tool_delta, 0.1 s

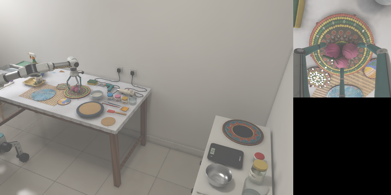R -679 1164 2049, 0 100 0, -38 0 -92, 121, tips 0 -69 200, 58 33 199, -57 33 199. Base. Camera 1160, 1 52 85, 100 -1 0

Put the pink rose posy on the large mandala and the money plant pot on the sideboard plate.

R500500499500500500501t500501500i501501500m499501500
